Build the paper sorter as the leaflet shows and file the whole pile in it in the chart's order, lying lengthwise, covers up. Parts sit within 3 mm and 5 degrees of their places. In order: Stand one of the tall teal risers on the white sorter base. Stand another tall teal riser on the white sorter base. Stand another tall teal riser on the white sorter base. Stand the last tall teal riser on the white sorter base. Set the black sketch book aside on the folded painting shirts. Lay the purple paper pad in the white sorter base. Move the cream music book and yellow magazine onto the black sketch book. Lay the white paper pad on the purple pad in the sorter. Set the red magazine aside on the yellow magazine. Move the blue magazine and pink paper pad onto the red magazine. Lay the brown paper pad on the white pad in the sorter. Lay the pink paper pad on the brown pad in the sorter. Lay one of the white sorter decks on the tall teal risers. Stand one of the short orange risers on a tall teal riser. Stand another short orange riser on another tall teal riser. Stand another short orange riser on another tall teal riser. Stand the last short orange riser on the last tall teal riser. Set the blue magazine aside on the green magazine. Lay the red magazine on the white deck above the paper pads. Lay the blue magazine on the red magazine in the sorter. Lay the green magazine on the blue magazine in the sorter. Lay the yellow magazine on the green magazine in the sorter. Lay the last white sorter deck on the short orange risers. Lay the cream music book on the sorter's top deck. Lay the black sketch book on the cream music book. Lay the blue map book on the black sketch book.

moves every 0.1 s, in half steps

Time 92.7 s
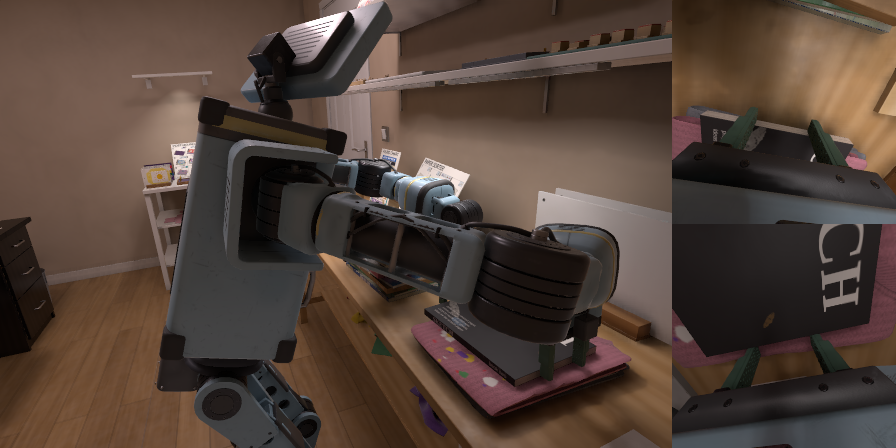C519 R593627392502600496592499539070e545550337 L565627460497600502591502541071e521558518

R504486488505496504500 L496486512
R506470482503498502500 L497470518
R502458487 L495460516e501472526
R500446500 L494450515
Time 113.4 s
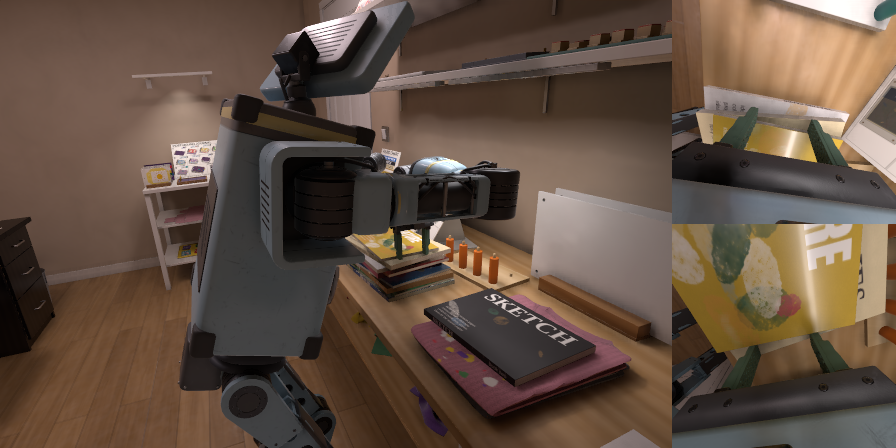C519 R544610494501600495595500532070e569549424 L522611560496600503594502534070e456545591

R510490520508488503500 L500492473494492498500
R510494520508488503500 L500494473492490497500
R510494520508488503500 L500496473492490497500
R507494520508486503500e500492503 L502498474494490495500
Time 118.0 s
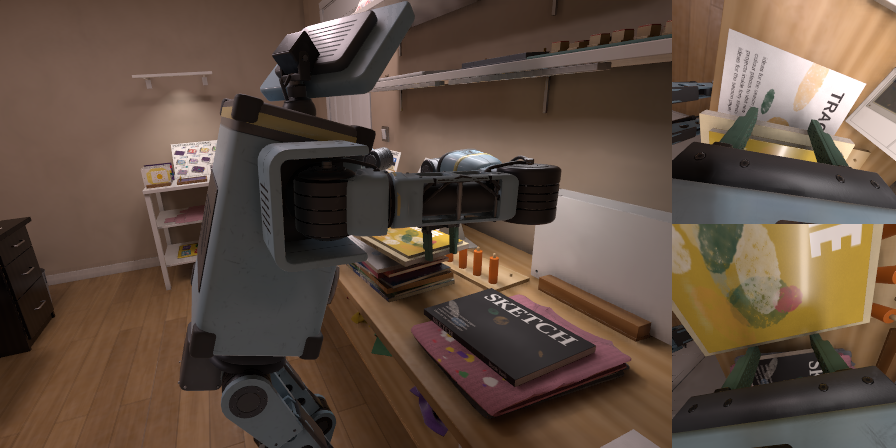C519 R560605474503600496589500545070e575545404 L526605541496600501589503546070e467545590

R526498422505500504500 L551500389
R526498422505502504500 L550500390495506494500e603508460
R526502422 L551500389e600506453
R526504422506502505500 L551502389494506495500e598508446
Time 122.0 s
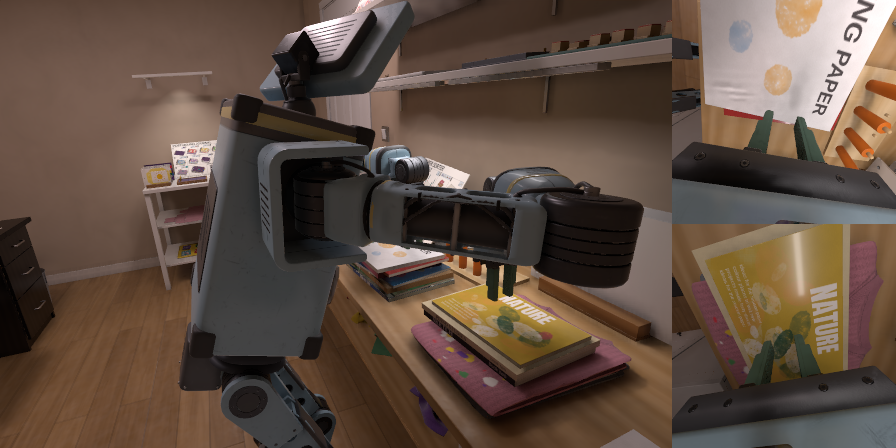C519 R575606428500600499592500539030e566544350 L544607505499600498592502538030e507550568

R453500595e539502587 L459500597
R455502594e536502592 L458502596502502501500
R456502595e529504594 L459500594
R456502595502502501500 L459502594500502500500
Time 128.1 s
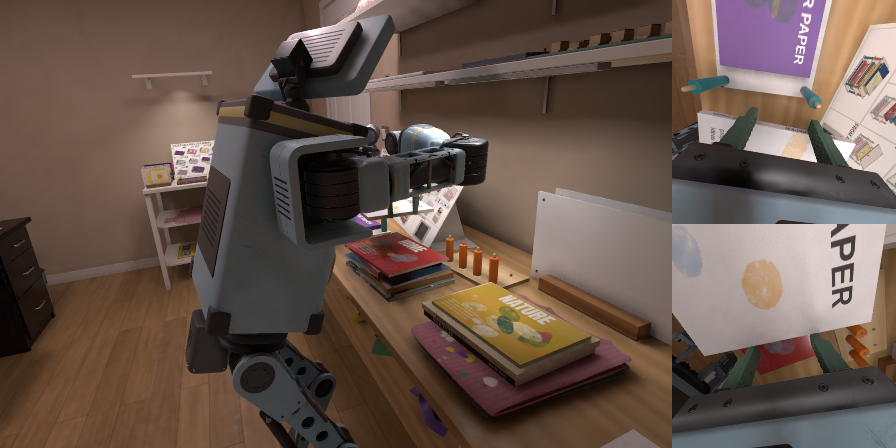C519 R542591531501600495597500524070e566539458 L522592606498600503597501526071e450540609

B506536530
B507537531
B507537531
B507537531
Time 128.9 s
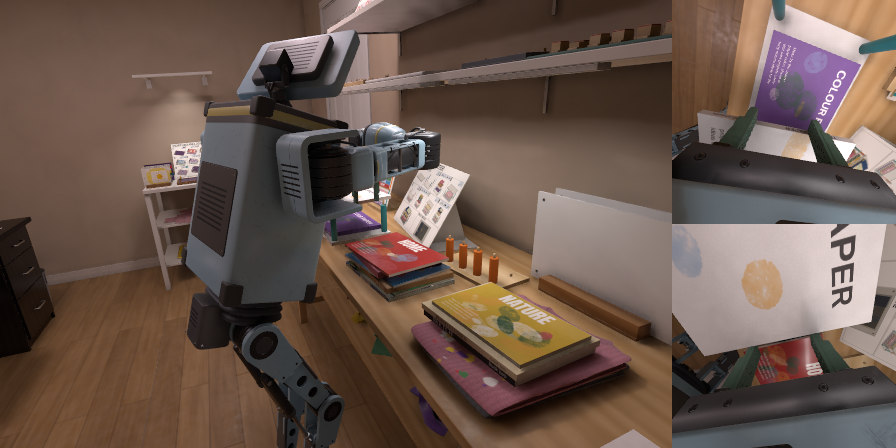C519 R517591576502600495591500542070e554539508 L484592646497600503590501543071e412540635

B506530524
B505527522
B505523520
B504519517
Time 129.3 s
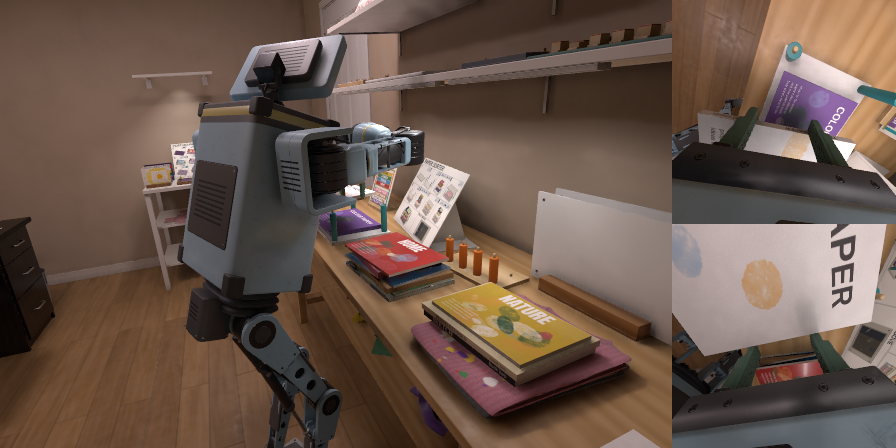C519 R507591589503600495588500547070e548539527 L470592658497600502587501549071e397540643

B503516513
B502512509
B501507506
hold
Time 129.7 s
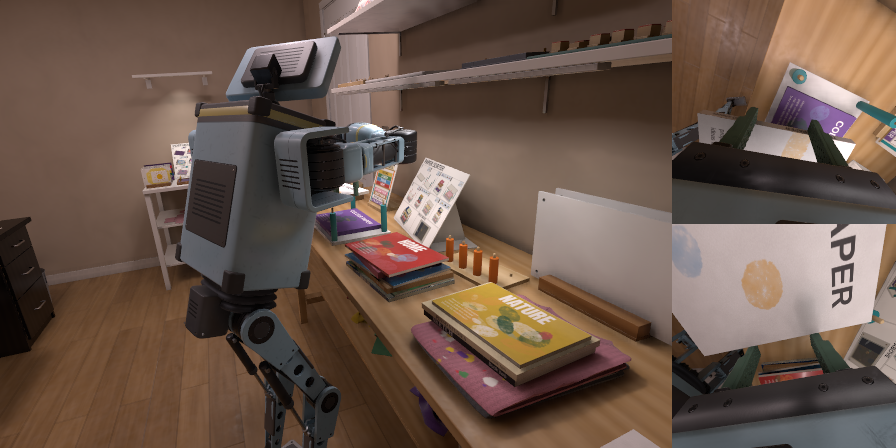C519 R502591596503600495587500550070e544539535 L462592664497600502586501551071e390540647

hold
hold
hold
hold
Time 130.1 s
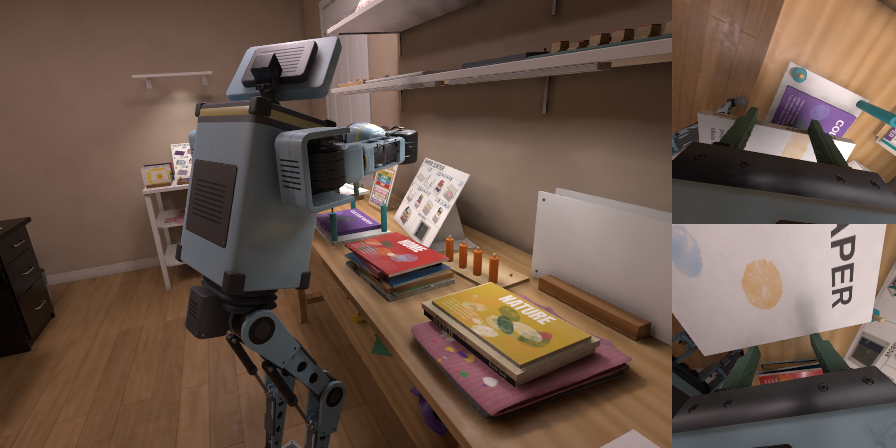C519 R502591596503600495587500550070e544539534 L463592663497600502586501551071e390540646

hold
hold
R498494523508502503500 L529498492494506498500
R505496534508506503500 L547498508494510498500
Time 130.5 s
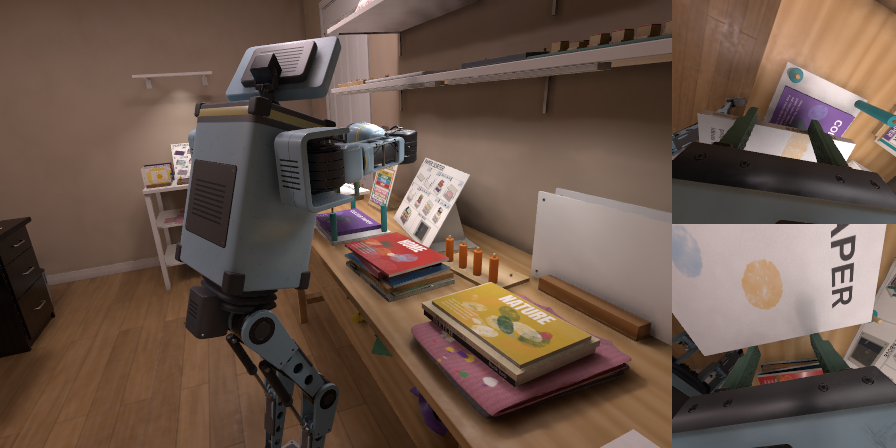C519 R503591597502600495587500549070e544539535 L465592665497600503587501550071e391540647

R509498542508512503500 L566502522492516497500
R512498547508518503500 L579502532492522497500
R513500550508520503500 L583504533494524498500
R513500550509518502500 L578504529494522498500
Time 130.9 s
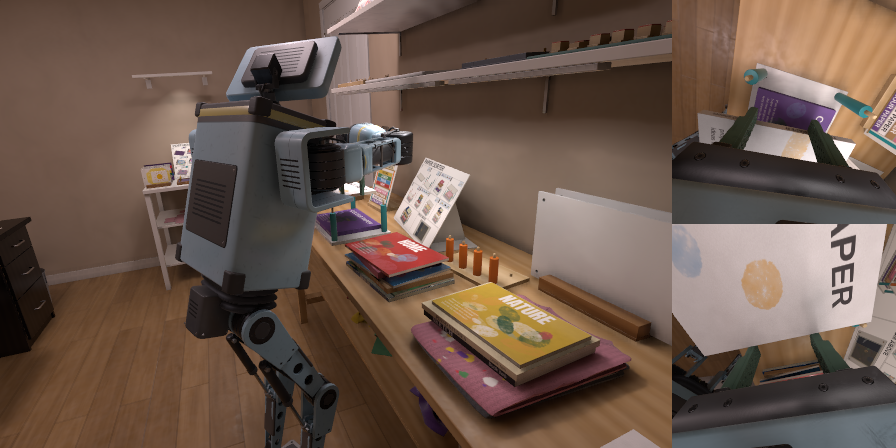C519 R508593604501600494593501537070e541540537 L478593676497600503592502538071e407541648

R512500547509512502500 L562504517494516498500
R509498542 L544504505
R502496531509502502500 L529502492
hold
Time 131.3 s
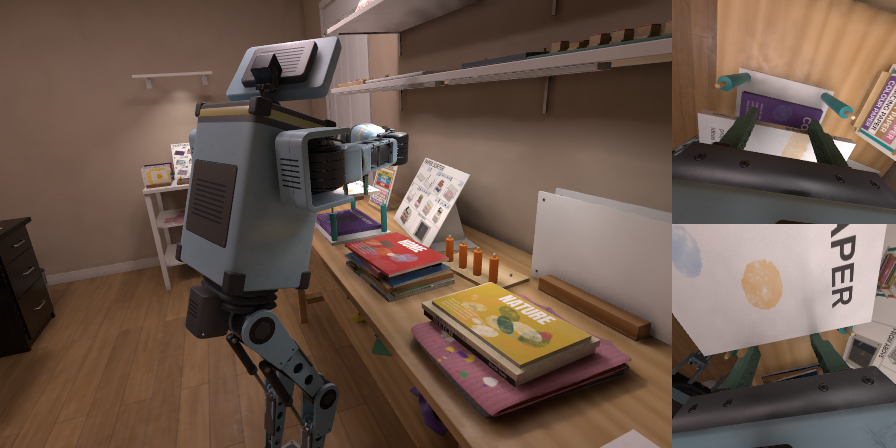C519 R511594608501600494594501533070e538541539 L484595682497600503594502535071e417541646

hold
hold
R491510516509502502500 L516514475492506497500
R489530514508502499500 L519534474491508496500e506510499
R489552514 L516558475
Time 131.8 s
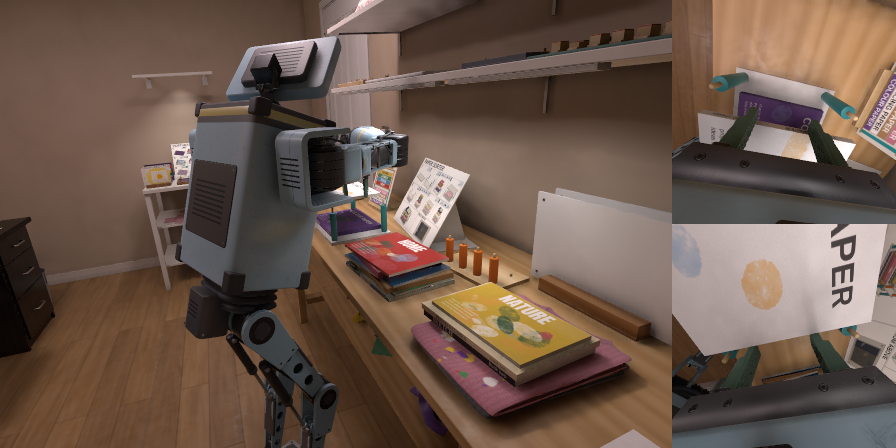C519 R511598607502600494595500533070e538543539 L484598682498600503594501534071e417542646

R491564516e494530501 L515570476
R492576517509500502500e493534500 L514582475
R492580517 L515584476
R492576517 L515582474
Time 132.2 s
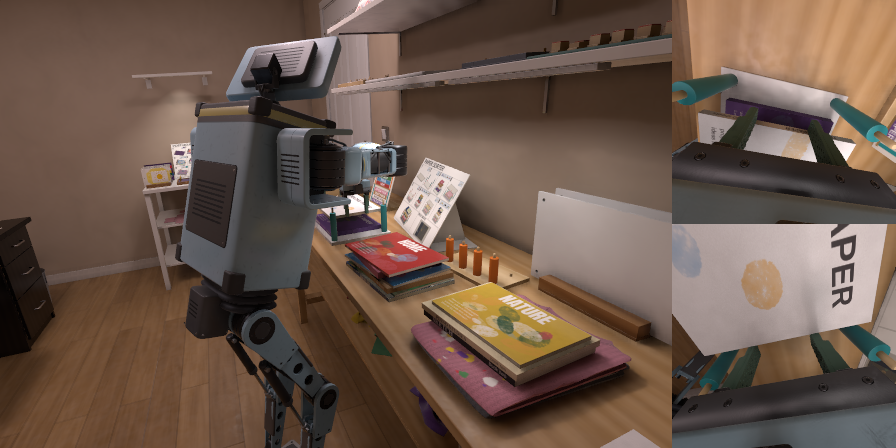C519 R510615607502600494595500532070e537551539 L485615682498600502594501534071e418550646

R492562517 L514570475
R492544517 L514554475
R490530517 L512538477
R494512515 L510518483
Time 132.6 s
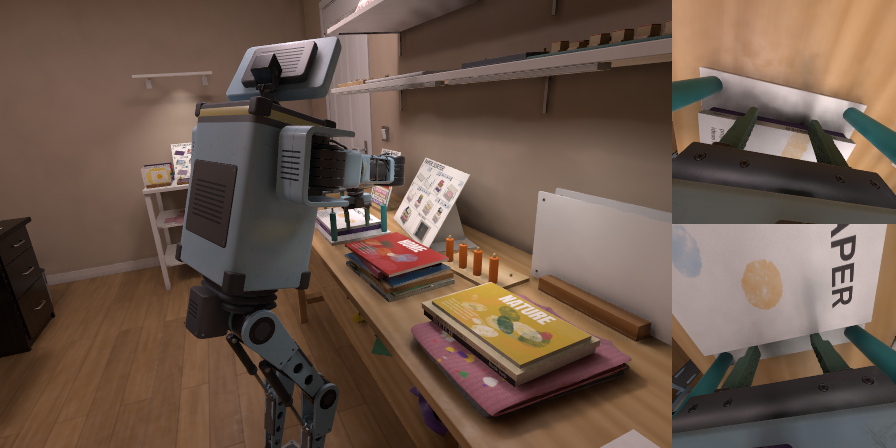C519 R511627607502600494595500532070e535558539 L484627682498600503594501534071e420556644

R494502511 L505508486
hold
L507504488
hold
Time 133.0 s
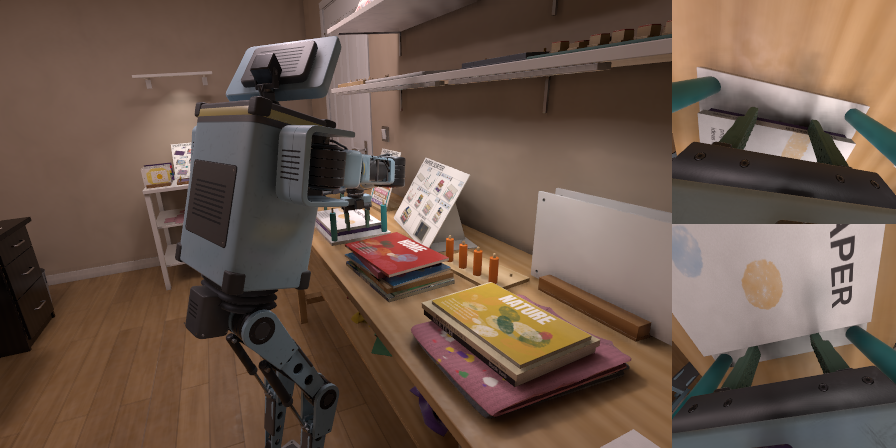C519 R510627607502600496595500532070e536558539 L484628682499600502594501534071e421556644

hold
R499500504 L502502497
R501498498 L498498506
R503494492 L494492511
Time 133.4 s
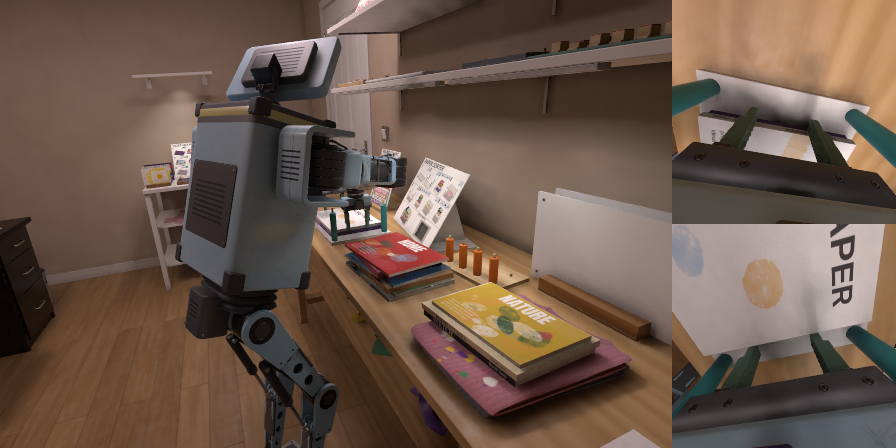C519 R510627607502600497595499532070e537558538 L484628683499600500595501532070e421556644

R507488488 L495482514
R506478489 L496470509
R503470492500498500500e514478495 L494458505500496500500
R502464491500492500500e515472494 L483450492500492500500
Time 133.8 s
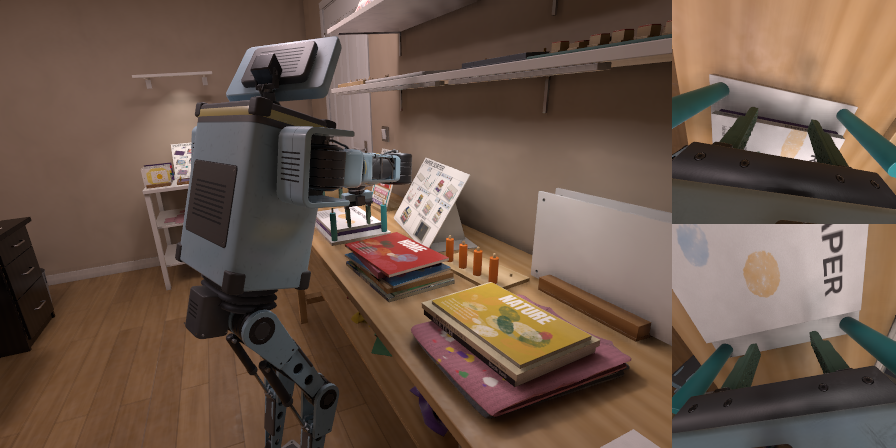C519 R512622605502600498594499534070e540556536 L483621684499600500594501534070e420554645

R500460487500484500460 L474450475500488500460
R497458480502476501500 L460460450500482500500e429474511
R495462474500472503500 L447472427498478499500e414480508
R494468465499470502500 L437480417498474499500e408488503
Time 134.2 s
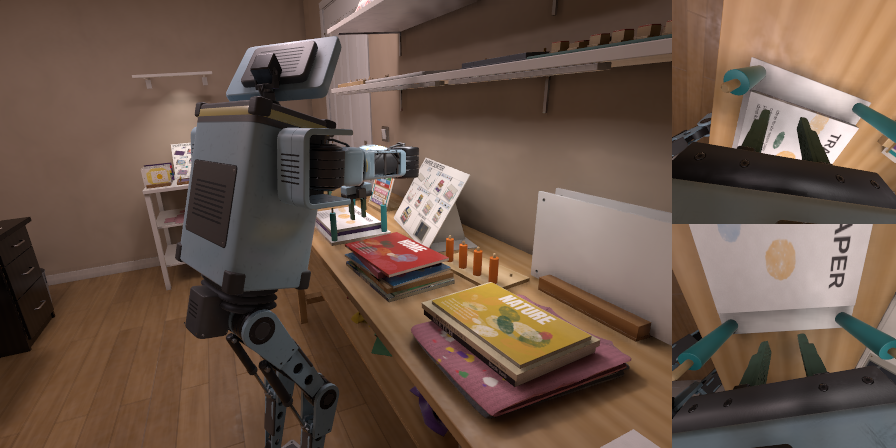C519 R511613600501600499586500550032e545551533 L473612672500600500588500547032e405549647

R490474463500470500500 L435484416498472499500e412490497
R491484466502474501500 L435492423497474500500
R493482472502478501500 L441490435498476499500
R494492478499484502500 L453500450497482500500
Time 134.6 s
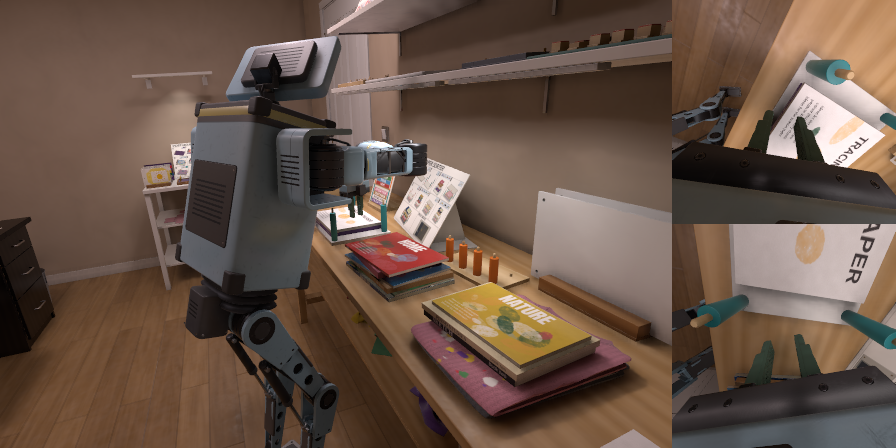C519 R509609594501600500576499565030e550548528 L461610657500600499579500561030e387547646

R495496486499490502500 L470502467497488500500
R495500494 L485502484
hold
R500500500
hold
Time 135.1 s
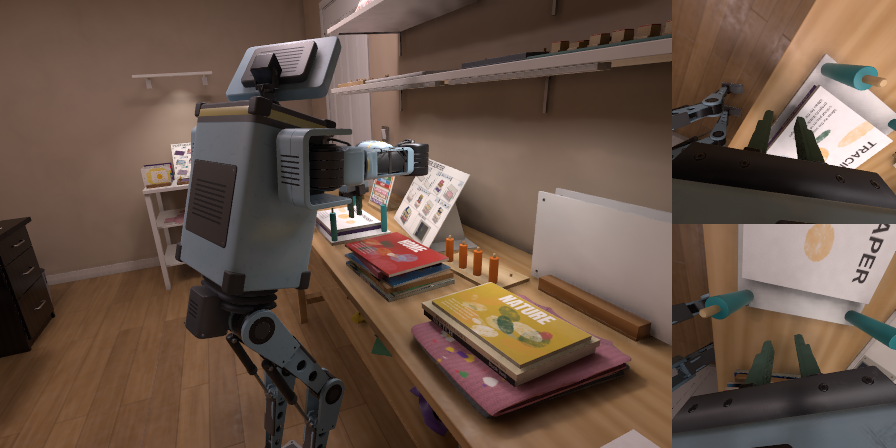C519 R508609592501600500573500568030e551548527 L457610652500600498576501565030e382547645

hold
B499497498
B499493494
B498489490
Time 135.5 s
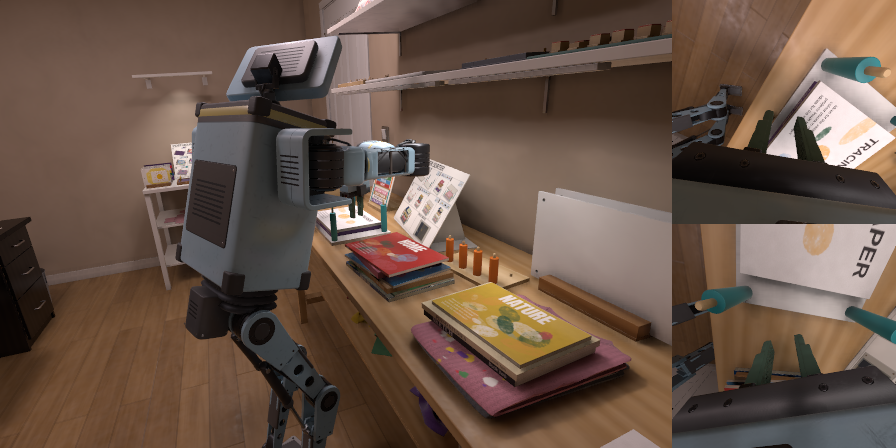C519 R510609589501600499574500567030e551548525 L460610651500600498576501565030e384547644

B497485486
B495480482
B494476478
B494473475
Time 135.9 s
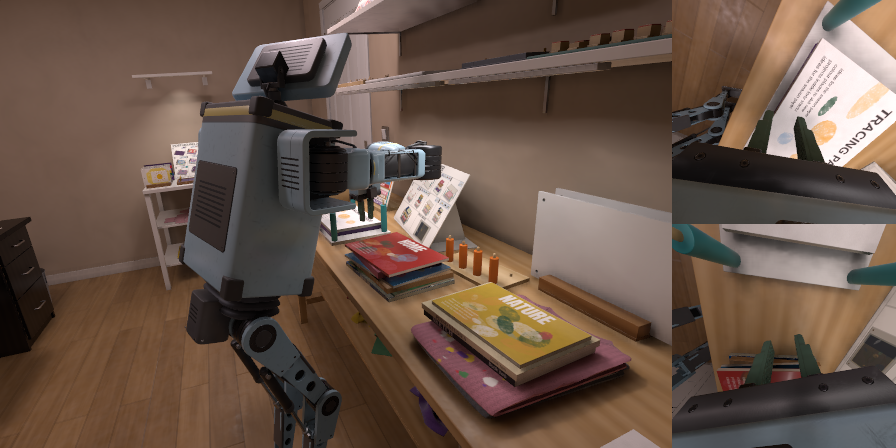C519 R519609577501600500578500563030e556548512 L473610641500600498580501560030e395547639

B493470473
B492468471
B492466468
B492465467
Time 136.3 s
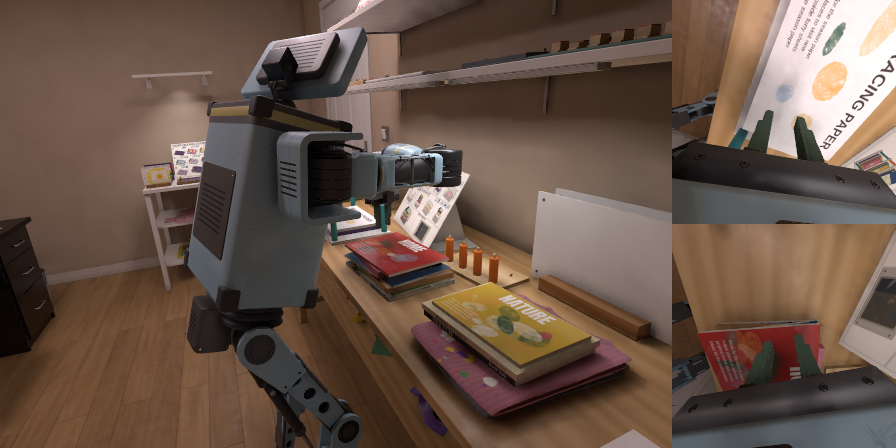C519 R532609556500600500583500555030e563548489 L492610624500600498585501552030e414547630

B491464466
B491463466
B491463466
B492464467
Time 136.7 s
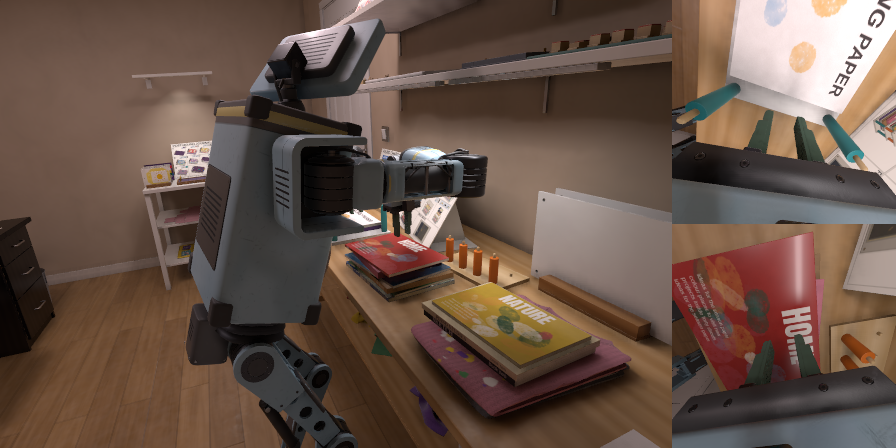C519 R544609531500600500589500546030e568548461 L511610603499600498590501543030e435547617

B492466468
B492468470
B493470473
B494473475
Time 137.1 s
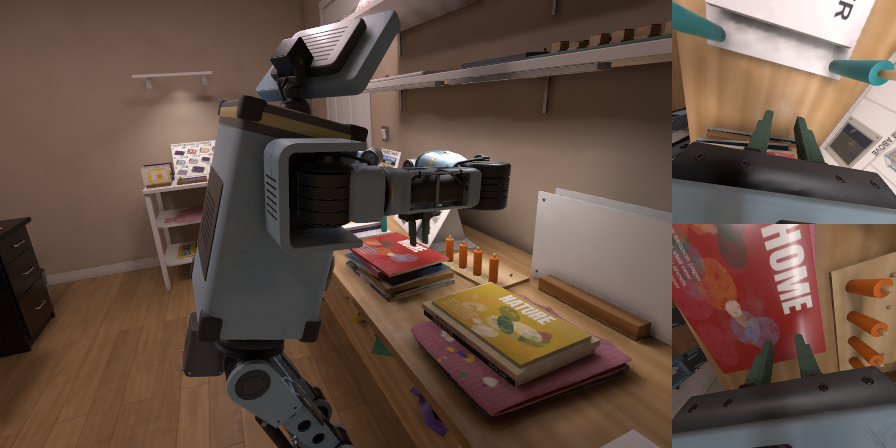C519 R553609509500600500592500538030e570548437 L526610584499600498594501535030e451547604

B495476478
B495480481
B496484485
B497488489
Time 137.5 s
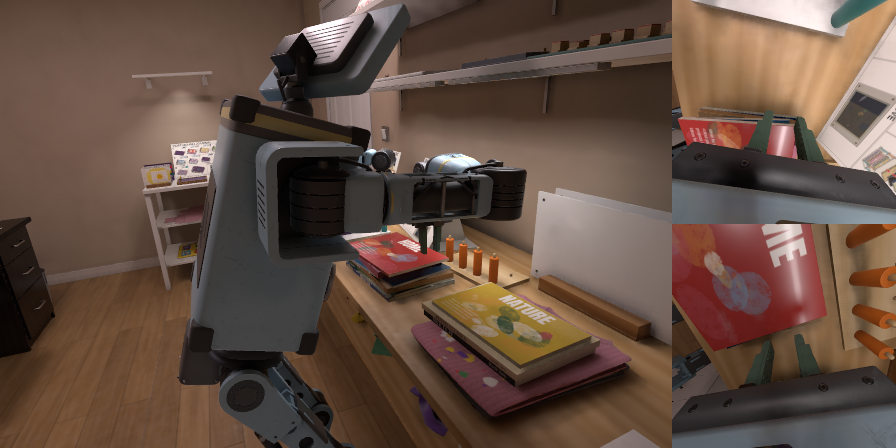C519 R557609495500600500594500533030e570548421 L534610571499600498595501530030e462547595

B499493494
hold
hold
hold
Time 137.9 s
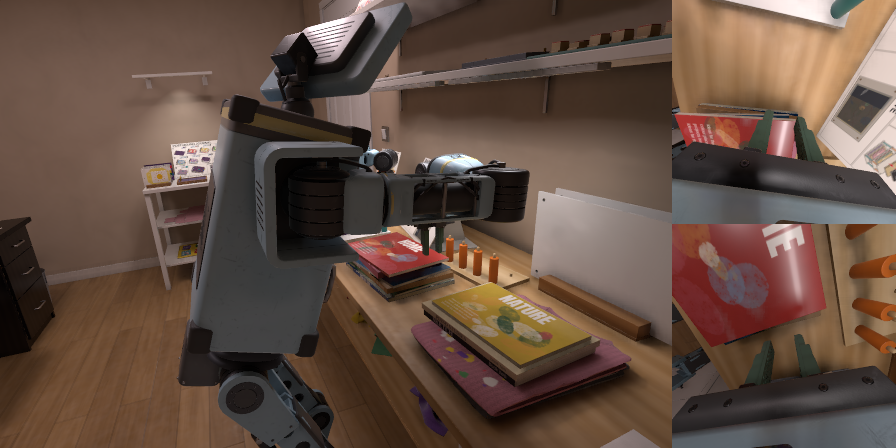C519 R557609494500600499595500532030e570548418 L535610570499600498596501529030e463547593

hold
hold
hold
hold
hold
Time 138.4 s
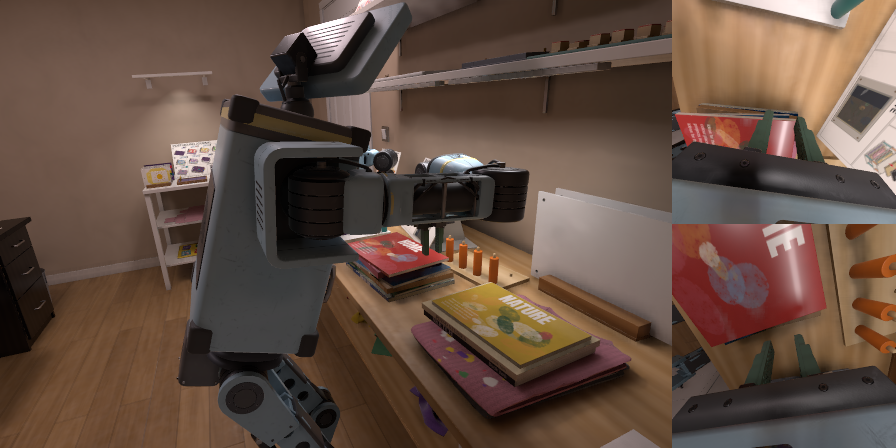C519 R557609494500600499595500532030e570548418 L535610570499600498596501529030e463547593

R492502497500496500500 L486502495500498500500
R483506492498492499500 L472504487500494500500
R477508490498488499500 L457506480502488501500
R477508490497486500500 L447506477502484501500
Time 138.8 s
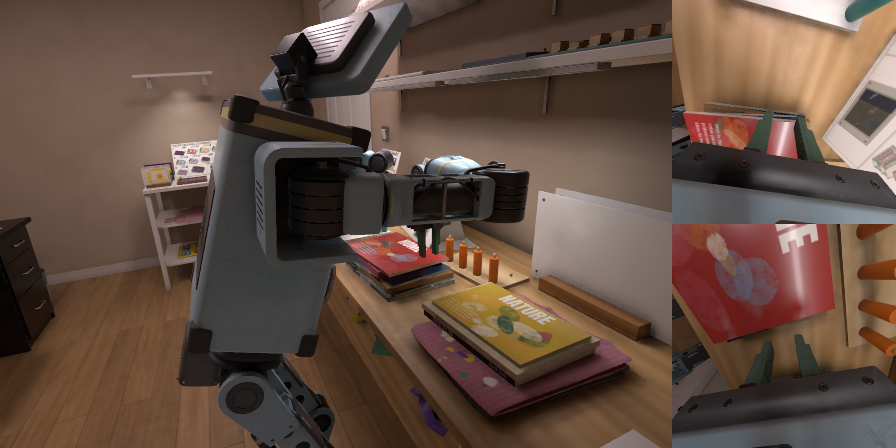C519 R554610492501600499593500538030e570549418 L530611567499600499594501534030e459547594

R480508490497490500500 L445508476500484500500
R483508492500494500500 L450508477500486500500
R491504496500496500500 L459506482502490501500
L472502487
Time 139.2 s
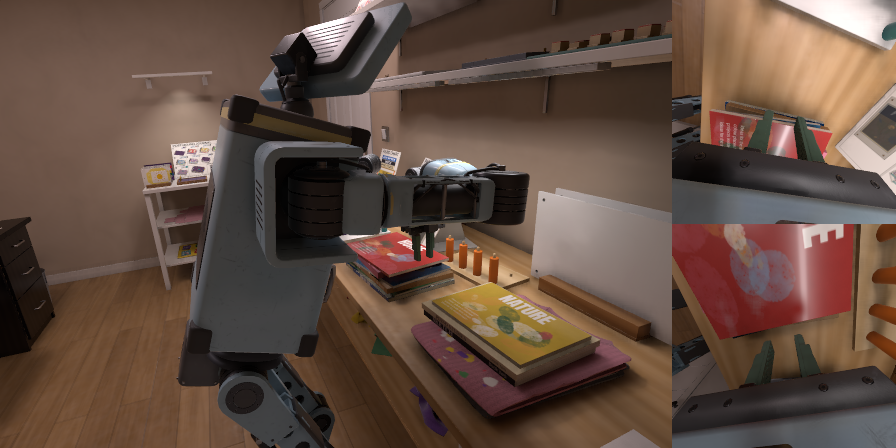C519 R551611491501600498590500543030e570549417 L519612562499600500590501543030e451546594

L488502493500498500500
hold
hold
L500500500
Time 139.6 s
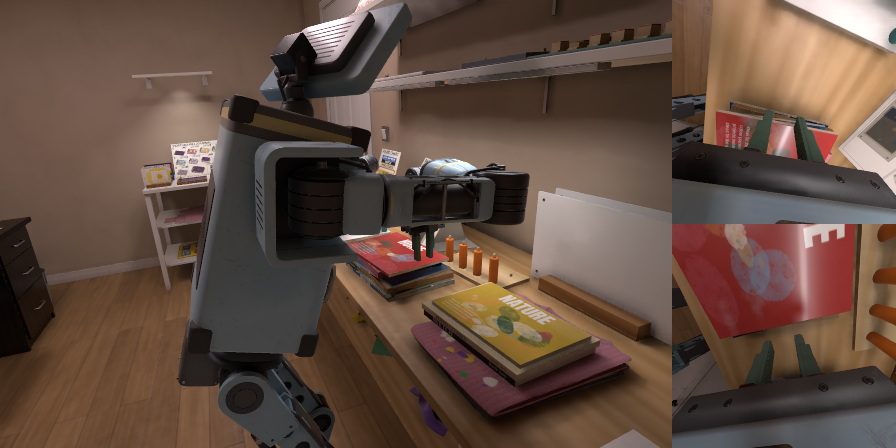C519 R551611491501600498590500543030e570549417 L517612562499600500590501544030e450546594

R500504500500500500540 L500502500500500500540
R501518498 L500516500499500502500
R504534495 L500532497
R502538497 L501536496
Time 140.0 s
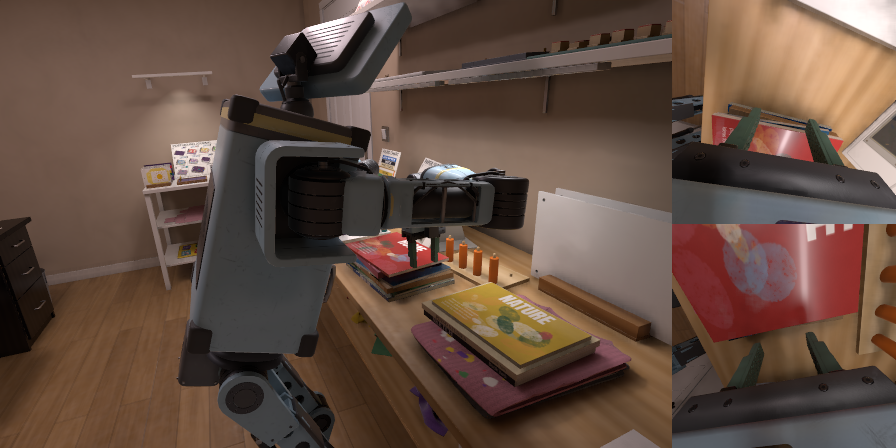C519 R551615490501600498590500543060e569552417 L517616561498600499590502544063e451548594

R500534500 L502530497
R498520503 L501518496
R498506506 L502506494
R494500511 L506500489
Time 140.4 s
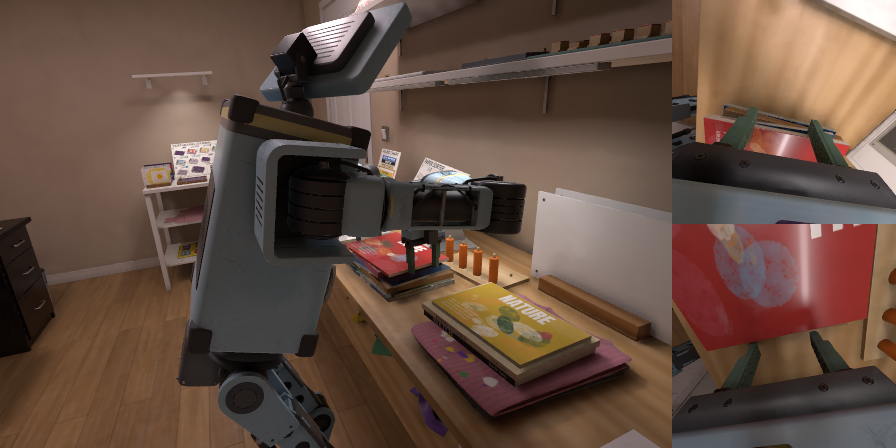C519 R550620491501600498590500543070e569554418 L517620560498600499590502544070e452549594

R492500517 L508500483
R492500517 L508500483
R492500517 L508500483
R491500518504500501500
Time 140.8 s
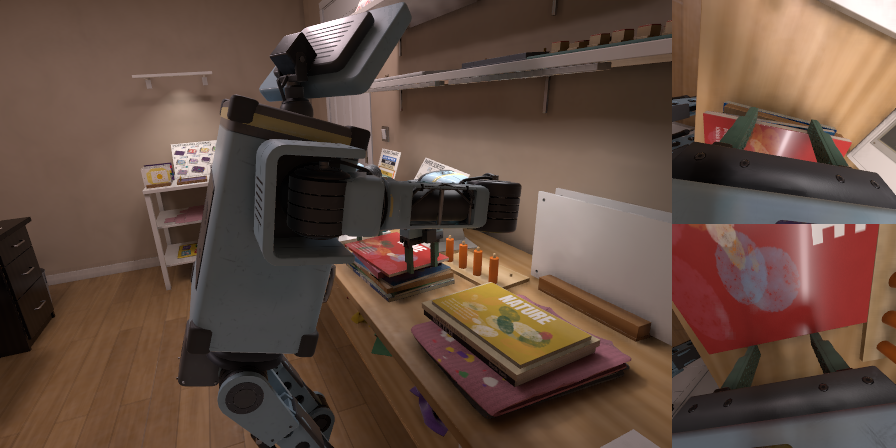C519 R550620492502600496590500543070e568554420 L518620559497600502590502545070e454550594

hold
hold
R491484516 L509484482
R493468512506498502500 L510468477
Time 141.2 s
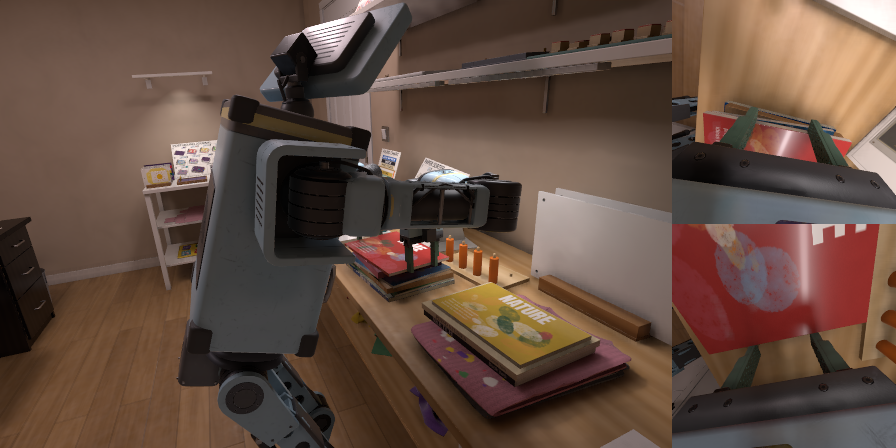C519 R550618492502600495590500543070e568554420 L518618559497600502589502545070e455550594

R499460494e510474483 L517462460495502496500e523488500
R506464472 L526466439e545492496
R517472448508500503500 L538472413
R526476429508500503500 L547478395494504495500
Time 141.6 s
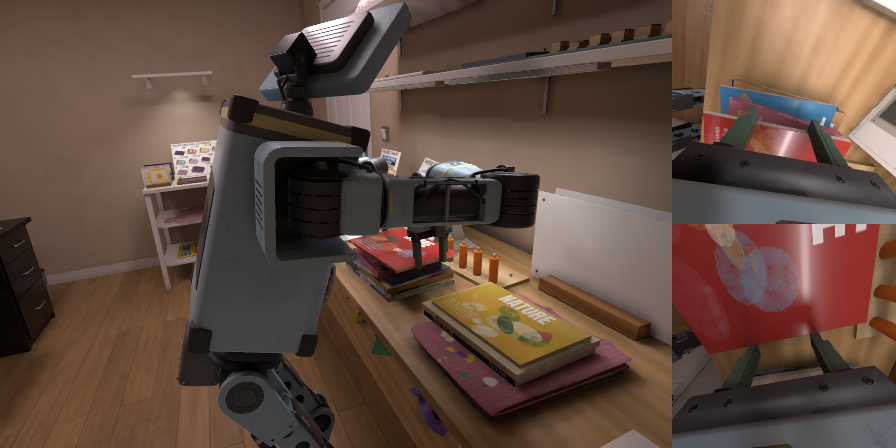C519 R555612481502600495590500543070e571549411 L523613548496600502590502544071e463549593

R530482420 L551482386
R531482418 L552482384
R531482418506500505500e504486398 L552484384494504495500e608508456
R531484418506502505500e497484400 L553486383e607504448
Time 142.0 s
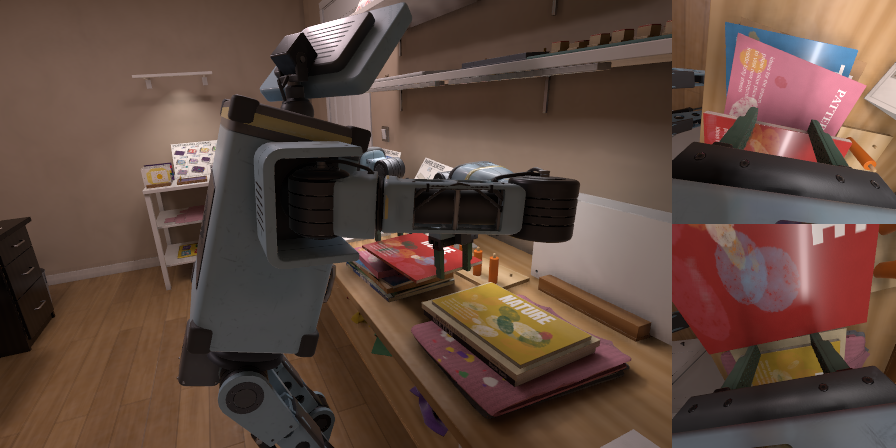C519 R564609459503600495591500542070e574547389 L533610527496600503590503544071e485551586

R534486418 L555484384
R534486418 L556484382492504494500
R534486418 L556486382
R533488420508502503500 L553488383492504494500
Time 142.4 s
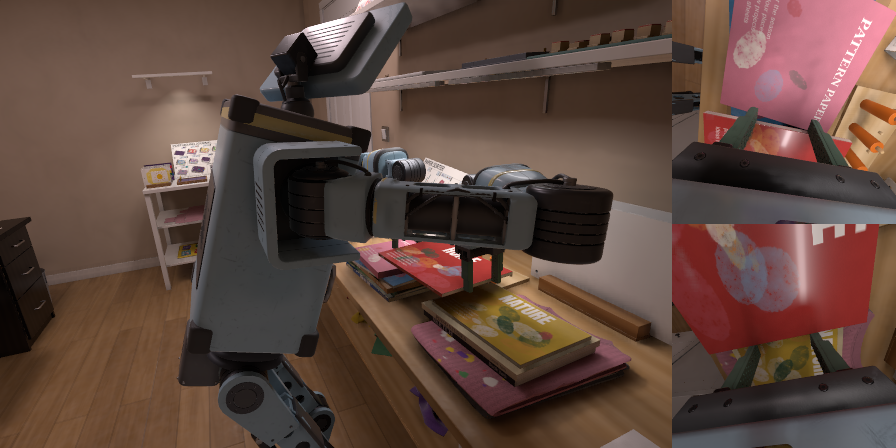C519 R574608438503600495591500541070e570545366 L543608506495600503590503543071e506553572

R533490420e465490414 L553488383e579500415
R533494420e461488418 L553490380492504494500e573496410
R533496420 L551494379
R533500420506502505500 L549500379492504494500
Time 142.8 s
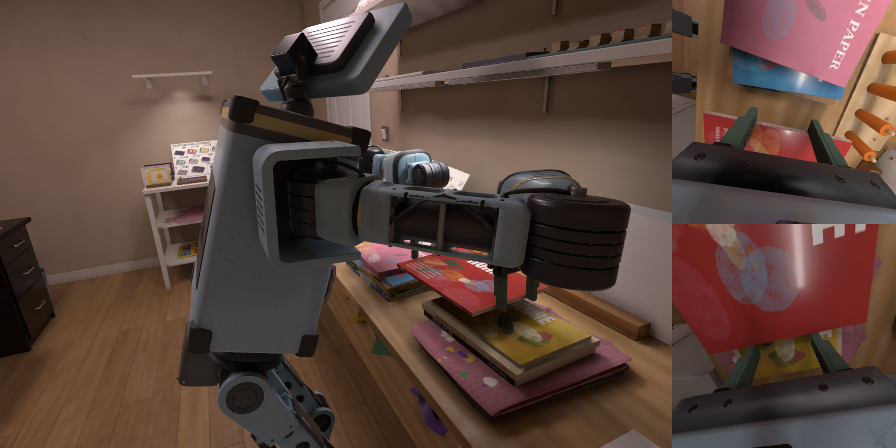C519 R582607419503600495591499541070e561543347 L552608487496600503591503542071e521553553

R530506420 L547504380
R529512422 L545508381
R524518435 L539514392492504494500
R516522452 L532518411
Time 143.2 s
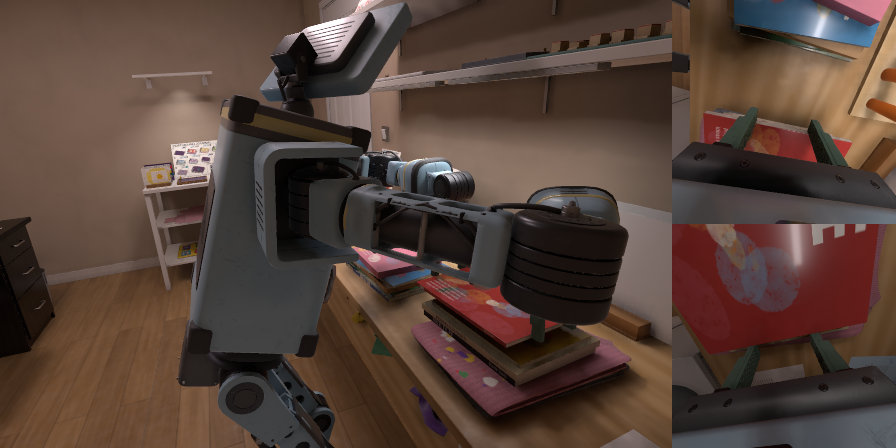C519 R591611396502600495592500540070e551544334 L562612465495600503591503541071e529555533

R507522480 L523520437
R499524502 L513520460
R494522515508500503500 L508520473
R493518520e507500508 L505516476
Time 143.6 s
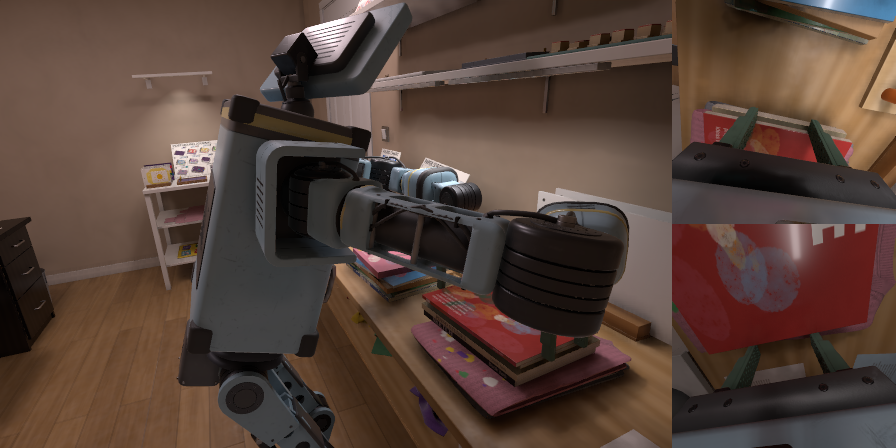C519 R593617392502600495592500540070e549545332 L564618461496600502591503541071e530558526

R492510521 L504506478
hold
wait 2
R491500518 L503498482
R499494504508498503500 L500494497
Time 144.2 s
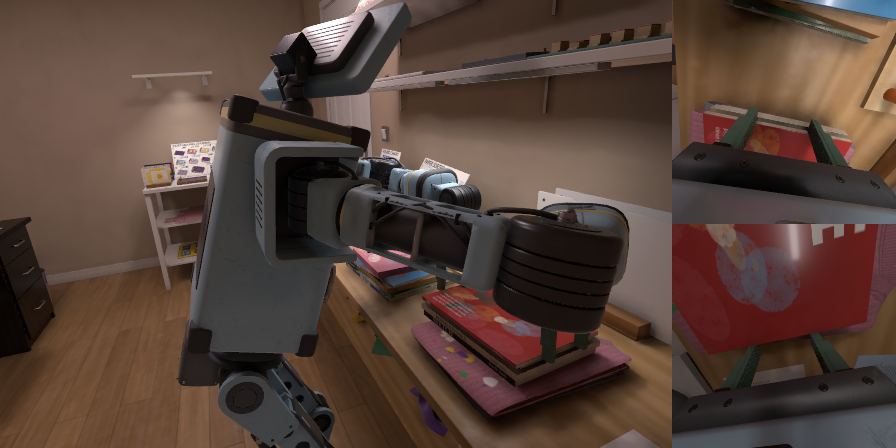C519 R593617392502600496592500540070e549545332 L564618461496600502591503541071e530559527

R506486489 L495488514e496490529
R506472485 L493474522
R500466493 L492466521498500499500
R492468514 L484468531
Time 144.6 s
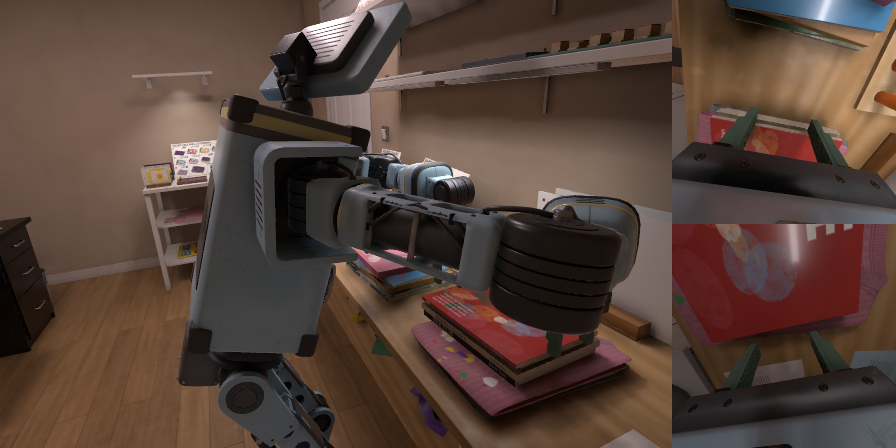C519 R593612390501600498591500541070e547543330 L562613464498600499591502540070e529556532

R485474536500498500460 L477472550500498500460
R473480565 L467482570
R465488584499498502500 L459490584500498500500
R461494591499498502500e544500548 L455494589500498500500e457494590
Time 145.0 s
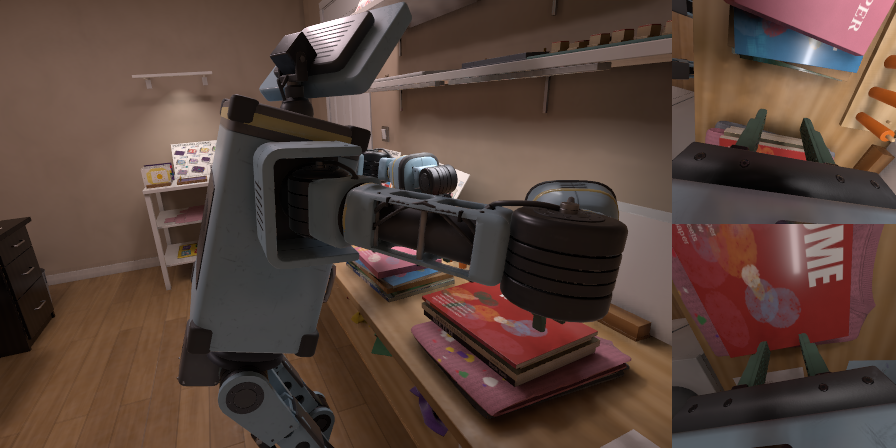C519 R588608403501600498591500542035e552543336 L555609478499600499591502541041e524555547

R459496594502498501500e546498555 L454494588500498500500e451490588
R459496594502496501500e544500561 L454496588500498500500e443494585
R459494594e545502569 L455496589500496500500e436494582
R459496597500498500500e543504575 L455496589
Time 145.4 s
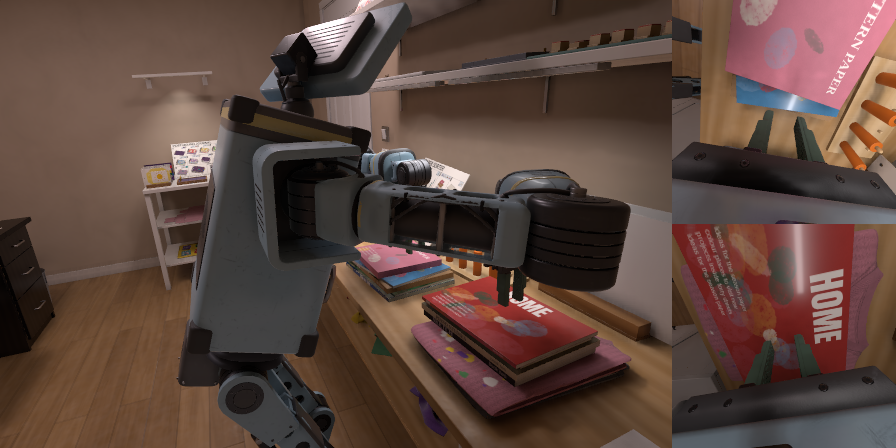C519 R579607424500600499590500544030e563543349 L545608498499600499590501543030e511553566

R459496597502496501500e540504580 L455496589499498502500
R459496594502496501500 L454496591499498502500
R459500594 L454500591500496500500
R461504596500498500500 L455504589
